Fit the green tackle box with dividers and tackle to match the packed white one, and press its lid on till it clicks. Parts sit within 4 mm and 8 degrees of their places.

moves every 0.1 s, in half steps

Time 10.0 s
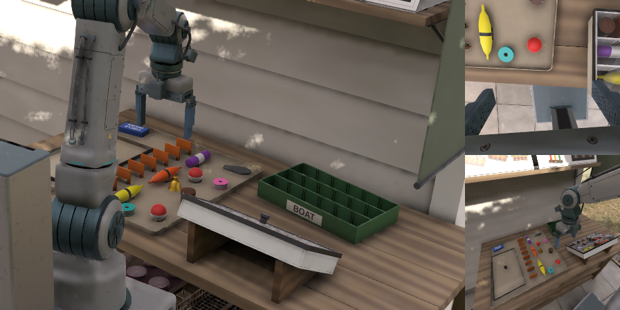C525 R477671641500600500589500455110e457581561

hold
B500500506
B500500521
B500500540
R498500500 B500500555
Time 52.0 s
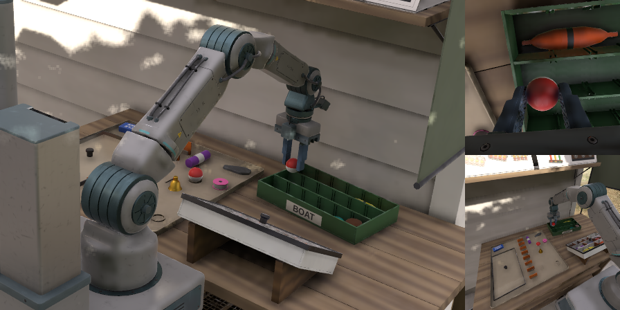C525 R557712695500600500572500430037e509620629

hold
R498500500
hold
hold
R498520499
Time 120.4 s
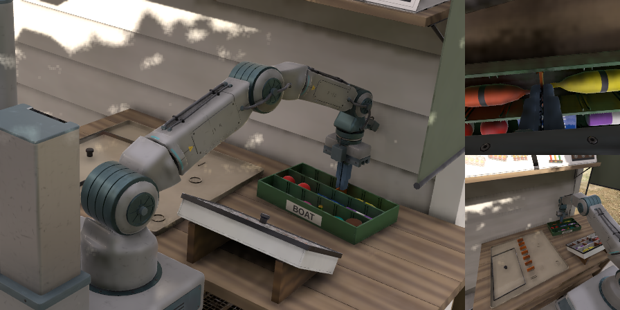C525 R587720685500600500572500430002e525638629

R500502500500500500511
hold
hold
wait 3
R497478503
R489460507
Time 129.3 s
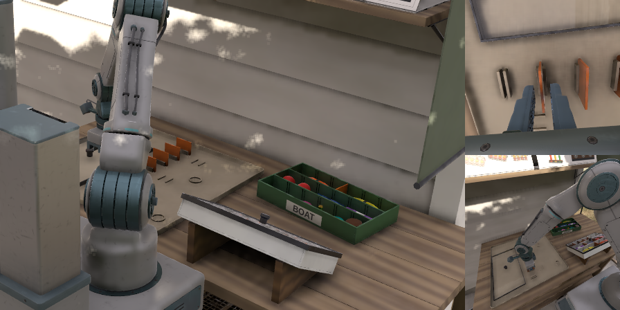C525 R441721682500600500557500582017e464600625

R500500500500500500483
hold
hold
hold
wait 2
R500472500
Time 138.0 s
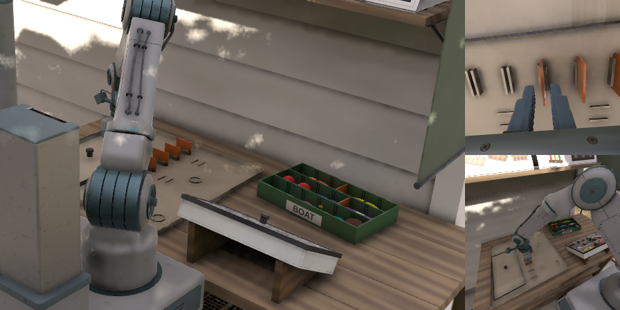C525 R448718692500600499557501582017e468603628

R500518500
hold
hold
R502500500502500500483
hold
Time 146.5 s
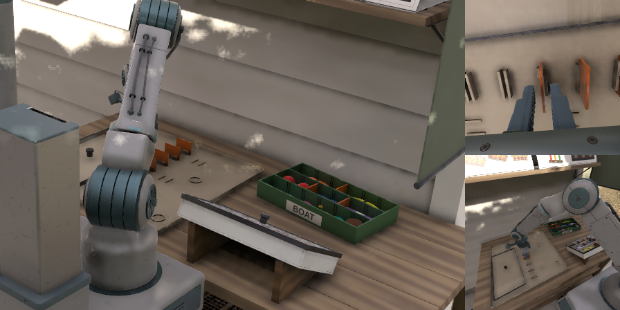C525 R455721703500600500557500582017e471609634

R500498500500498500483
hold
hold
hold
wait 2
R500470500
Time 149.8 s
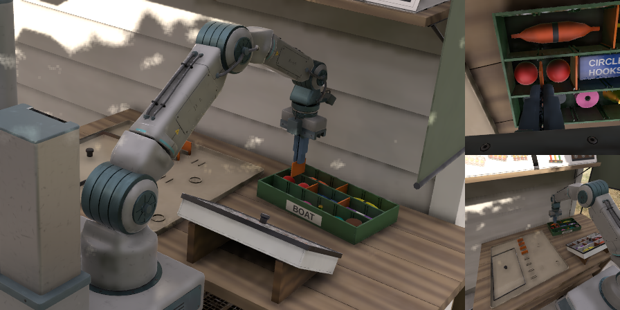C525 R559708692500600500572500431002e507618629

R498544500
R500546500
R500546498
R500540500
R500524500
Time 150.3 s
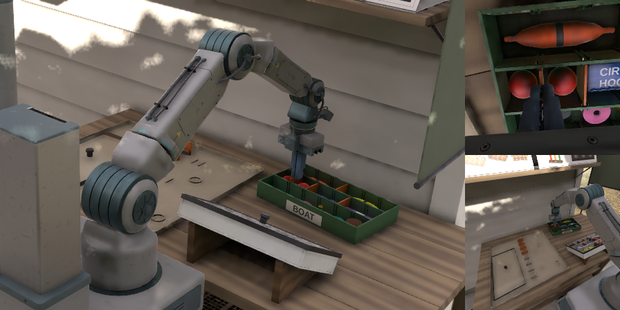C525 R559719692500600500572500431002e509622631

hold
hold
hold
R500500500500502500511
hold
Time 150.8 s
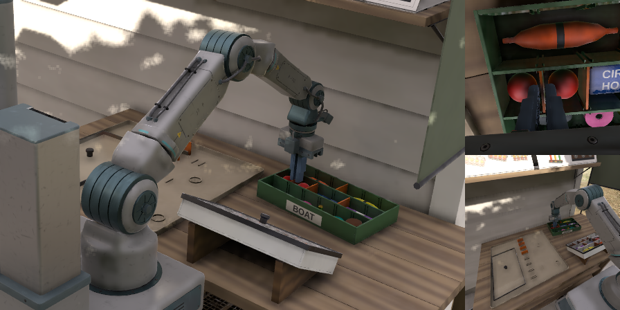C525 R559720692500600500572500430013e509623631

hold
hold
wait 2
R496474501500496500500
R486450503500492500500
R459442510500478500500e467464492
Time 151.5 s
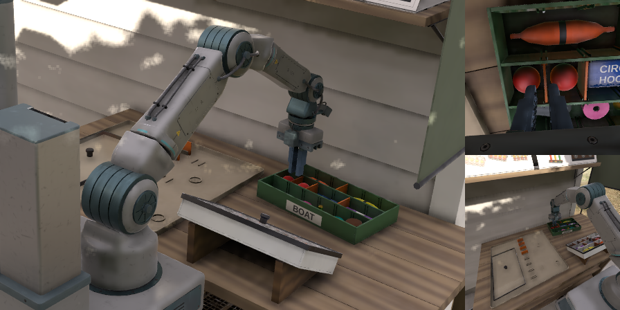C525 R557714692500600500574500433013e508620630

R430456515500464500500
R402476522500452500500
R391490524500444500504
R383500526498440500500
R383502526498440500500
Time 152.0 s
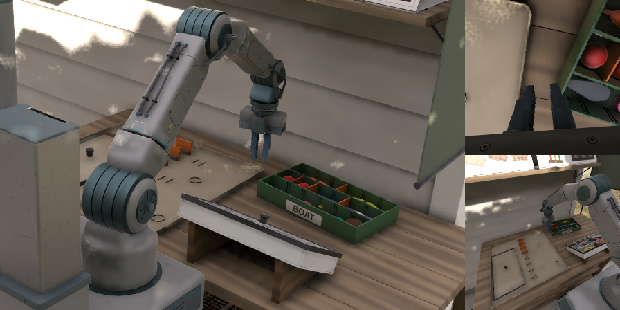C525 R531710698500600500596500473017e496611629

R381502527500440502500
R383500526500440502500
R381502527500440500500
R381500527500440500500
R380502525500438500500
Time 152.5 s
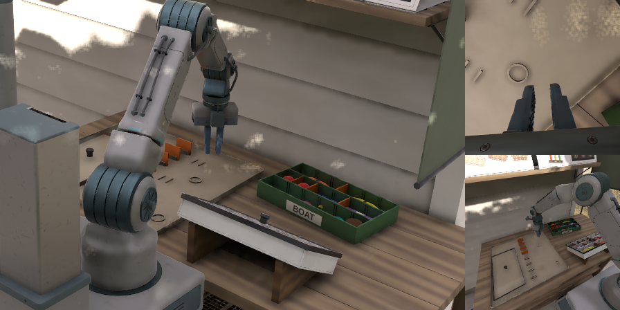C525 R501710705500600500597500526017e486608630

R383502526500440500500
R383504526500440500500
R383506526500440502500
R389506525500442502500
R397506523500446500500
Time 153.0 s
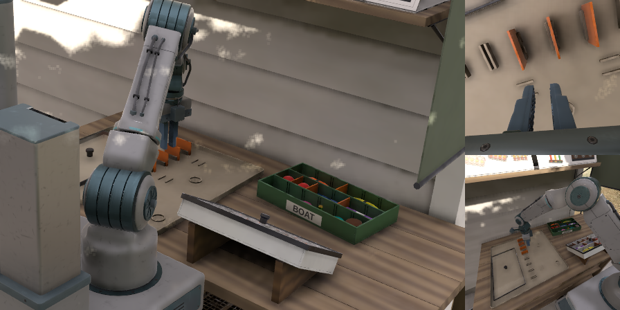C525 R472711711500600500571500571017e478609634

R418506518500458500500
R445506511500472500500
R475502506500486500500
hold
hold
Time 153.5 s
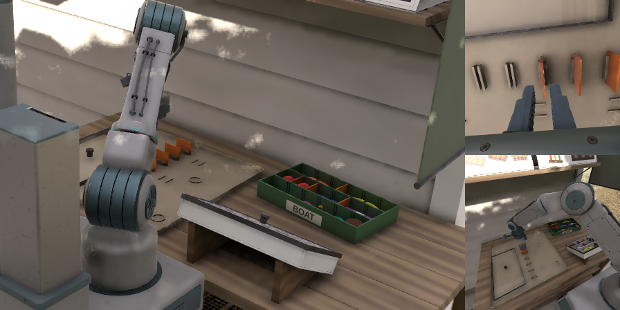C525 R462712713501600500557500582017e473612636

hold
hold
hold
R502520500
R502540500
R502546500
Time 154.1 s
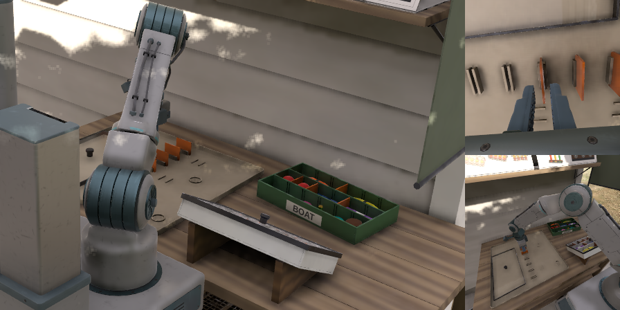C525 R462717713500600500557500582017e474613638

R500534500
R500518500
R500508500
hold
R502498500500500500483
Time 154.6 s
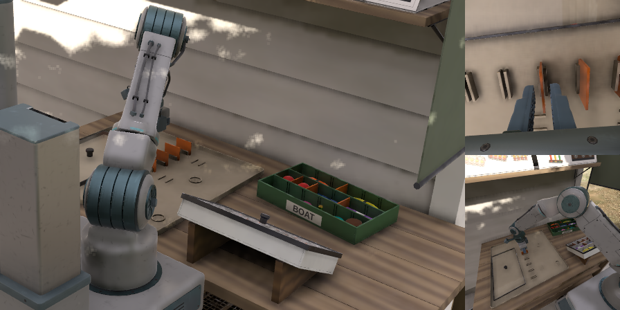C525 R462721713500600500557500582017e474615639

hold
hold
hold
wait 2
R500470500
R501440498500502502500
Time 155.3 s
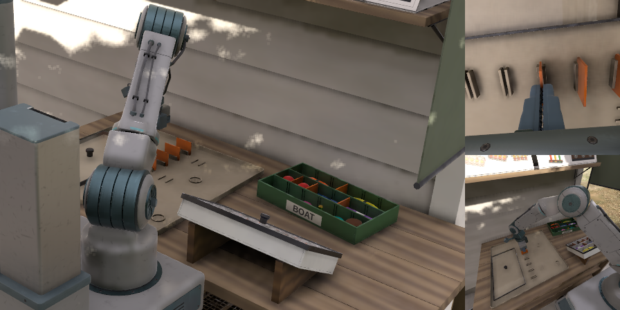C525 R462717713500600500557500582002e474615639

R515410492500506502500
R535408481500514500500
R567430463500526500500
R596462446500538500500
R618488436498548500500
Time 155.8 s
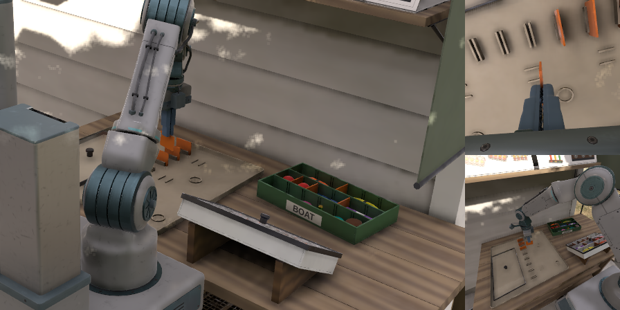C525 R478701705500600501573500568002e478603627

R625498431498552500500
R627500430500552500500
R627500430500552500500
R627500430498552499500
R627502430498550499500
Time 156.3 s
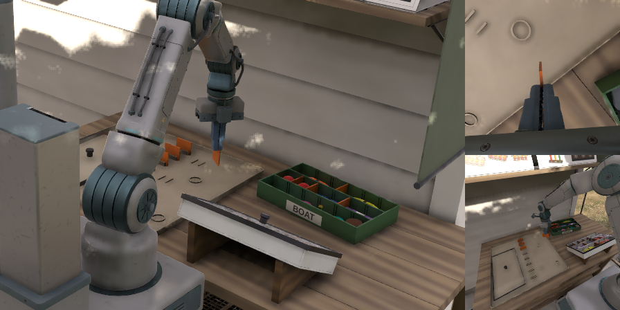C525 R510701687500600500596500528002e487597616

R627500430500550500500
R627502428500552500500
R627502430500552500500
R627502430500552498500
R627502430500552498500
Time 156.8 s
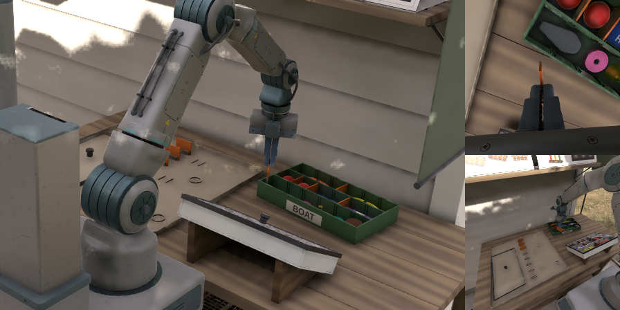C525 R542701670500600500599500483002e497597610

R627502430500550500500
R626506433500550500500
R625512431500550500500
R621520432500550498500
R614524435500546498500
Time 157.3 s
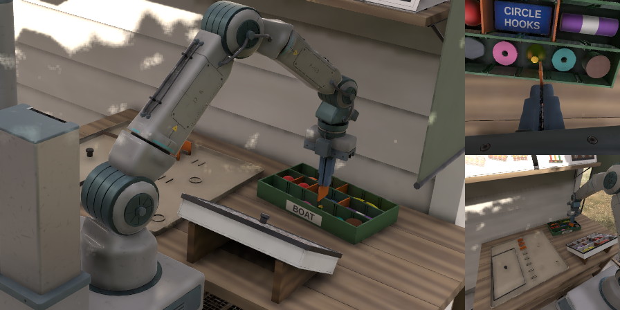C525 R574704653500600500582500442002e510603608

R589522452500536500500
R560516467500524500500
R529508483500512498500
R509502496500504498500
R500500500
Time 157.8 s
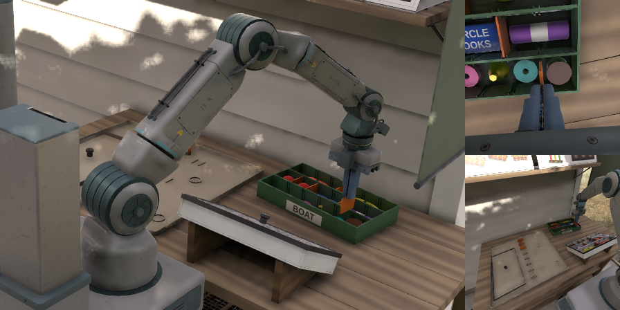C525 R585707647500600500572500431002e518608607

hold
R500500500
R500506500
R500522500
R500538500
R500544500e510520516
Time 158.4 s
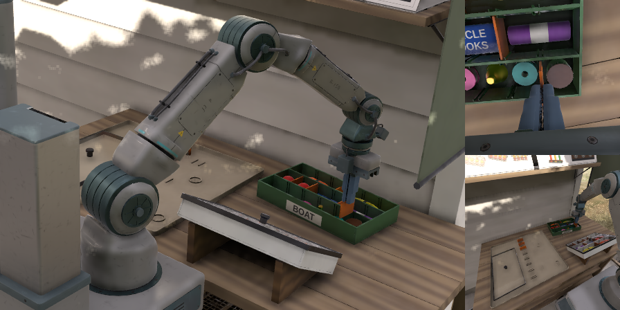C525 R585711647500600500572500431002e519610608

R500546500
R498544500
R500532500
R500516498
hold
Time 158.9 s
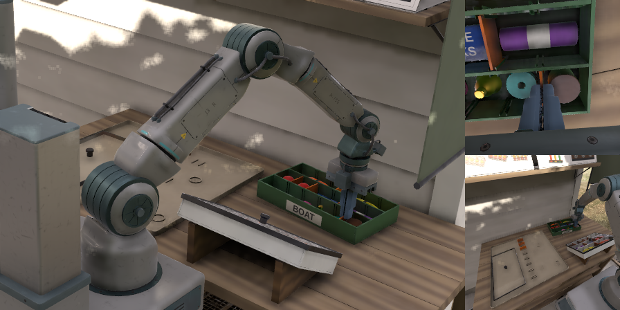C525 R585720647500600500572500431002e521613611

hold
hold
R500500500500502500511
hold
hold
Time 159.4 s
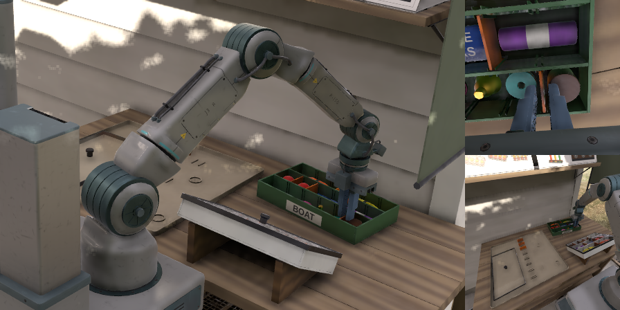C525 R585720647500600500571500430013e521613611

hold
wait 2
R495474503500498500500
R486448510500494500500
R463440525500482500500
R437456544500472500500
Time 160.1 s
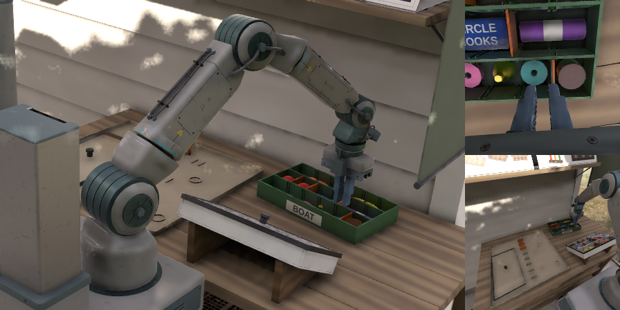C525 R580711650500600500577500436013e517609610

R412478560500462500500
R396492571500456500504
R388500574499452502500
R387502577499452502500
R387502577500452500500
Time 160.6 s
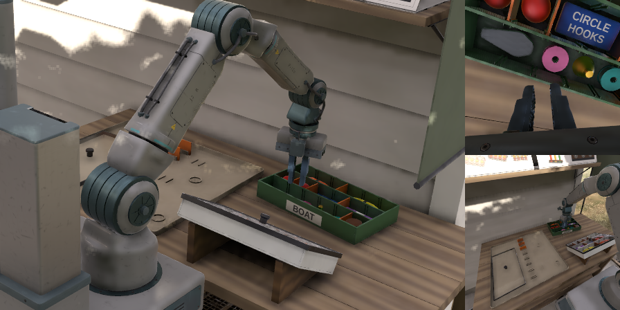C525 R553710668500600500596500471017e505603613

R386500575502452500500
R386500575500452500500
R389500576500450502500
R387502577500450502500
R388502574500452500500
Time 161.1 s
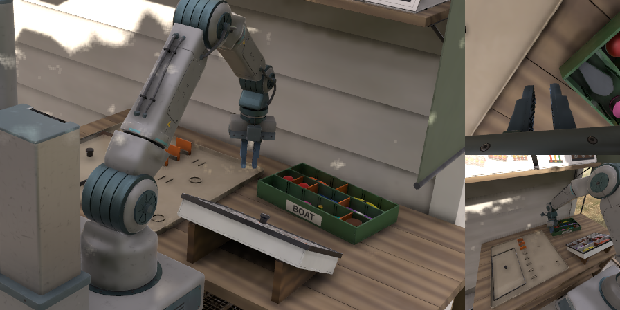C525 R524710687500600500599500514017e496603619

R386502575500452500500
R387500577500452500500
R389500576500452502500
R389502576500452500500
R389504576500452500500
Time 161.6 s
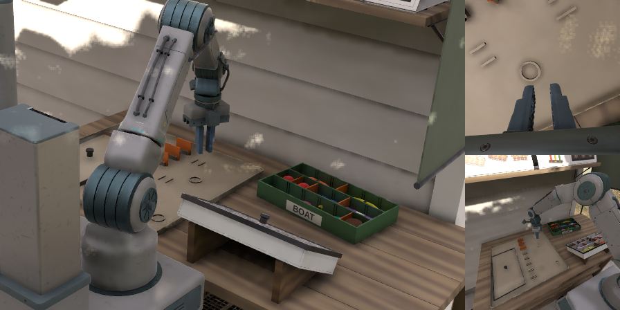C525 R496710706500600499584500554017e487608629

R386504575502452500500
R390506572502452501500
R399508568500456502500
R424508551500466500500
R447506535500478500500
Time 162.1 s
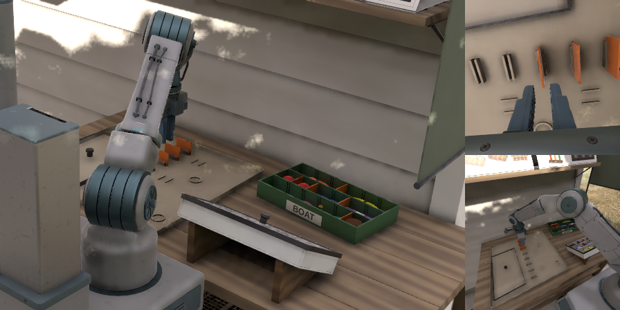C525 R471712722500600500560500580017e478618641

R475500516
hold
hold
hold
R500500500500498500500
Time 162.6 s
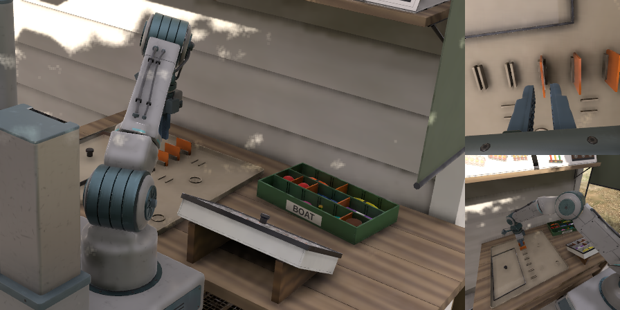C525 R469712723500600500558500581017e476620642

R500504500
R502522500
R502540500
R502546500
R500536500
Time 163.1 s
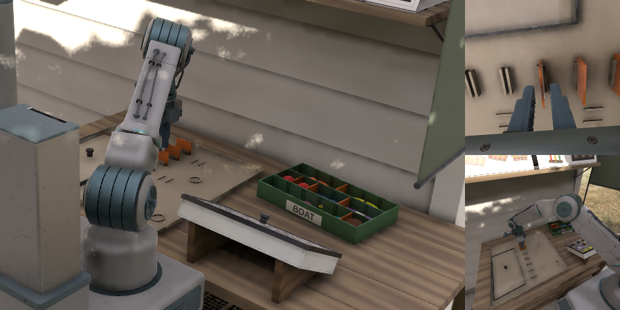C525 R470719723500600499557501582017e477623644

R500520500
hold
hold
R500498500502500500483
hold
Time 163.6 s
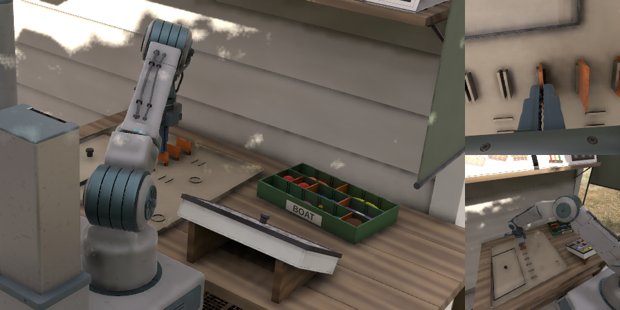C525 R469721723500600500557500582002e477624645

hold
hold
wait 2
R500474498
R501446498
R511418493500504500500
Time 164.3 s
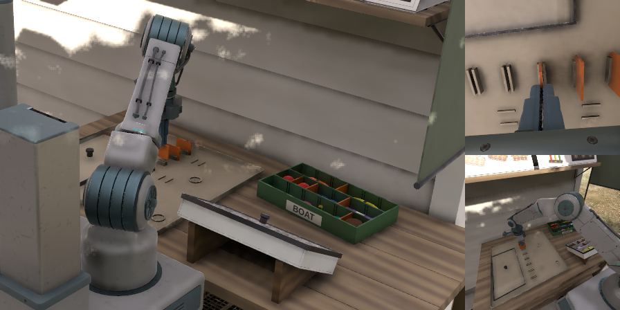C525 R470714723500600500557500582002e477621643

R527412483498512500500
R554428466498524500500
R580454450500536500500
R600482437500546500500
R609494430500552500500
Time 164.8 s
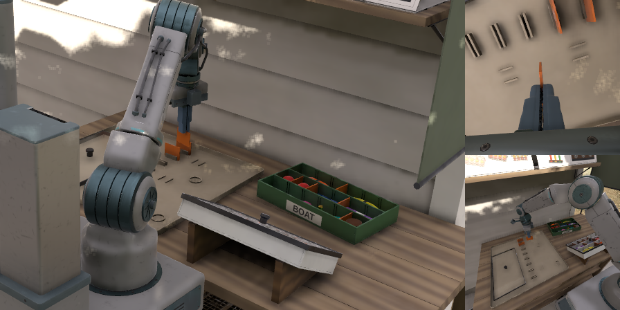C525 R487701712500600500578500563002e482609632

R612502428498552500500
R612502428498552500500
R614502425500552500500
R612500426500554500500
R612500426500554500500
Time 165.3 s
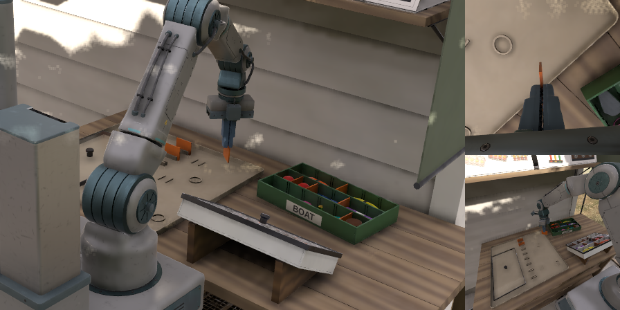C525 R516701694500600500598500520002e490602621

R613502430500552500500
R614502427498552500500
R614500427498552500500
R612502428500552498500
R612504428500552498500e529504485
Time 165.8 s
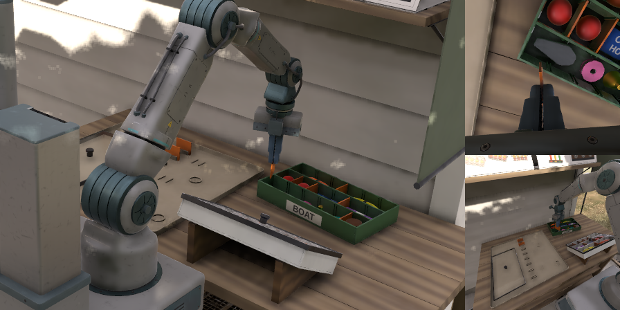C525 R545702676500600500597500475002e499601614

R612508428500552500500
R613514430500552500500
R607520431500550498500
R598522435500546498500
R575520451500534500500
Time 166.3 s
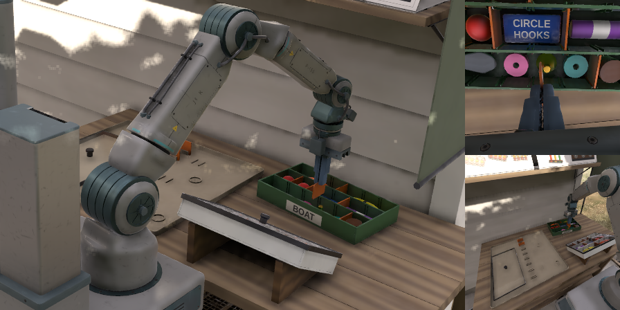C525 R572706659500600500577500436002e509605612

R552514467500524500500
R525508484
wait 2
R500500500500500500500
hold
R498506500
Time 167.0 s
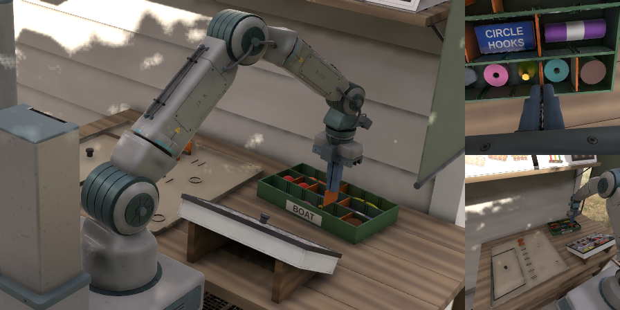C525 R576707656500600500572500431002e513607612

R498520499
R498536499
R500546498500502500500
R498548500
R498544500
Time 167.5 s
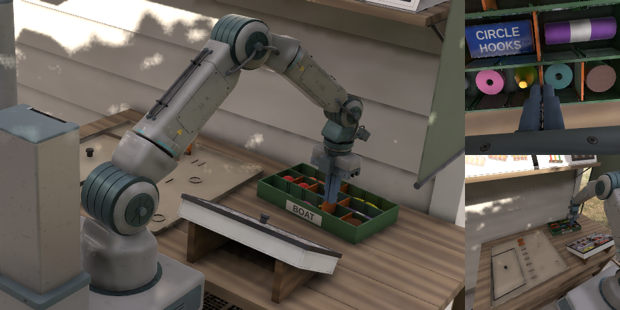C525 R576716656500600500572500430002e515610613

R498532500
R500516500
hold
R500500500
hold
R500500500500500500511
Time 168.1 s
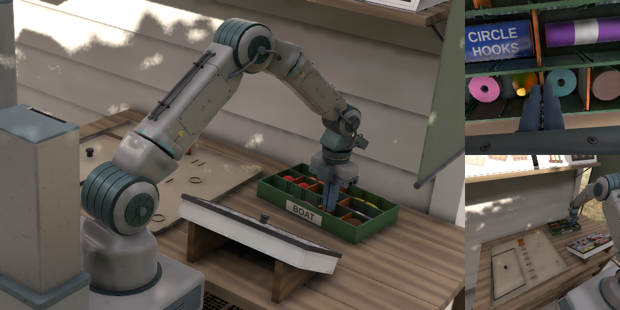C525 R576720656500600500572500430002e516612614

hold
hold
hold
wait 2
R497474503500498500500
R488448511500492500500
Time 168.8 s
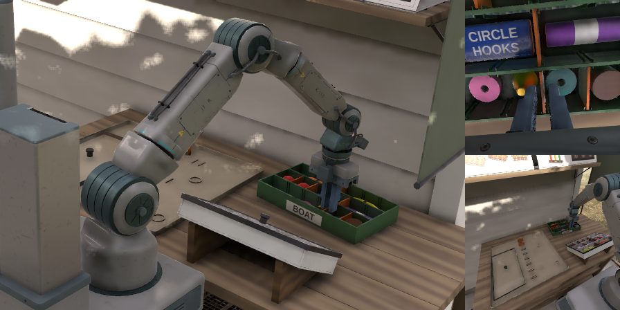C525 R576719656500600500572500430013e516612614

R464440529500482500500
R438454550500470500500
R414474568500458500500
R401490577500450500504
R395502583500446500500
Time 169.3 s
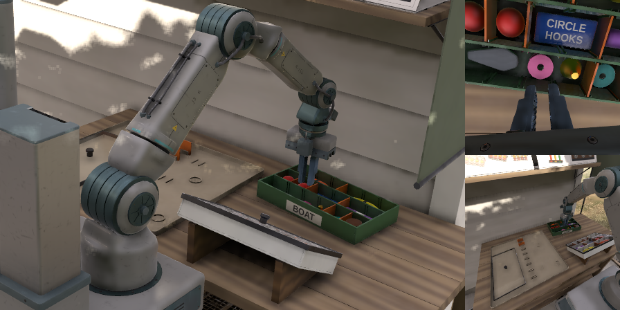C525 R559709668500600500589500454017e506605615

R394502587500446500500
R393500586500446500500
R391500584500446500500
R393502586500446502500
R393502586500446502500
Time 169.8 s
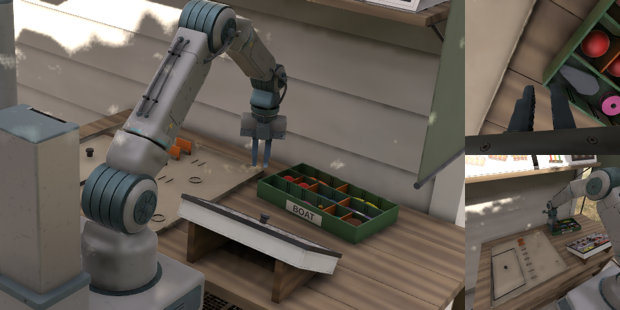C525 R532709690500600500600500500017e497606623

R393502586500446500500
R391500586500446500500
R391502586500446500500
R395502585500448500500
R393504586500448500500
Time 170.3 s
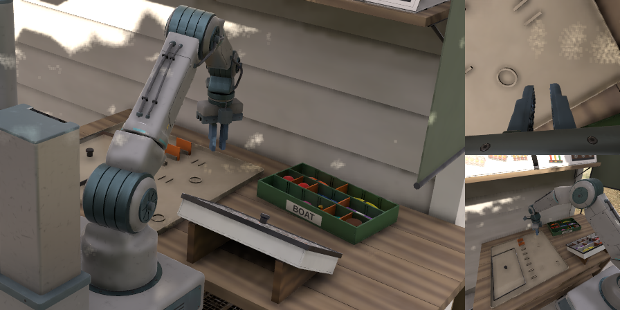C525 R504710712500600500589500546017e489614634

R393504586500446502500
R397508583502448501500
R405508574502452500500
R425506557502462500500
R448504541500474500500
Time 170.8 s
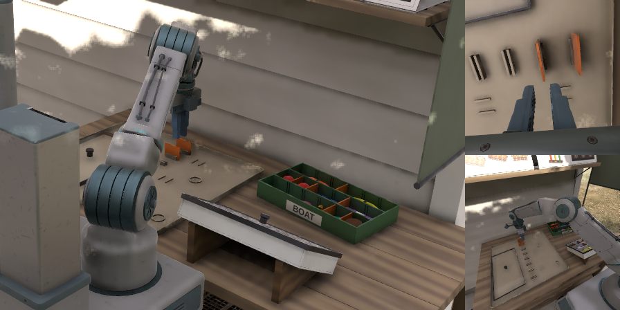C525 R479711731500600500562500578017e480628647

R478502520
R491502506
hold
hold
hold
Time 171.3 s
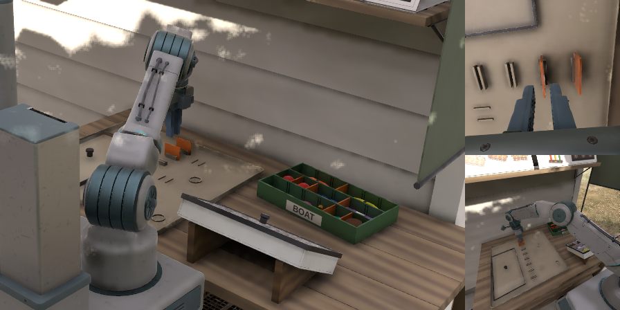C525 R476712733500600500558500582017e478631649

R502520501
R502540501500498500500
R500548500
R500536500
R500518500
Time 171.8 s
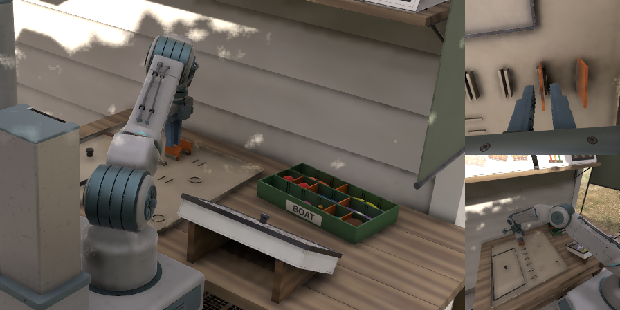C525 R477720734500600500557500582017e478634650

hold
hold
R500500498500500500483
hold
hold
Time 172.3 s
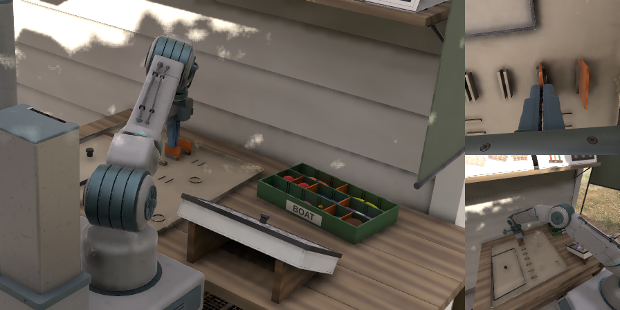C525 R477720734500600500557500582002e478634650

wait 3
R500474500
R502444500
R511416493502506501500
R524410482500514500500
R550428461500528500500
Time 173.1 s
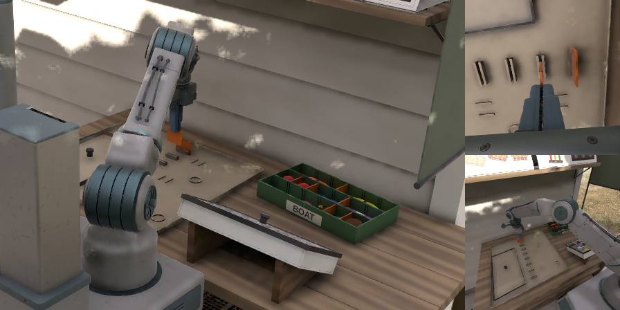C525 R479706732500600501561500579002e479627646

R574456441498540500500
R597482425500552500500
R604494419500556500500
R605500417500558500500
R607500416498558500500
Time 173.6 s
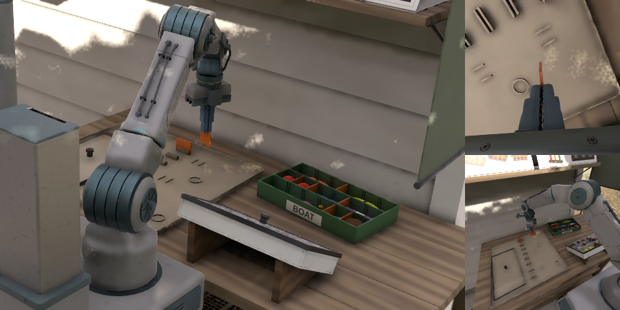C525 R502701714500600501589500546002e488612633

R607500416498560500500
R607502416498560500500
R607502416500558500500
R608502418500558500500
R607502416500558500500e522486470
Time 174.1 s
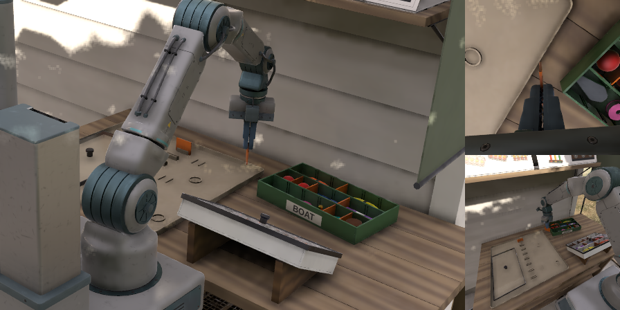C525 R529701693499600500600501496002e496605622

R607502416500558498500e523490474
R605508417498558499500
R605512417498558500500
R601520422500556500500
R594522428500552500500
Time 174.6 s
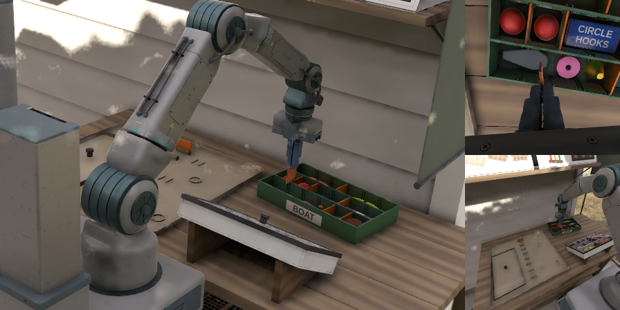C525 R556704673500600500585500448002e504604616

R571520444500540498500
R548514462500526498500
R522508482500512500500
hold
R502502500500500500500
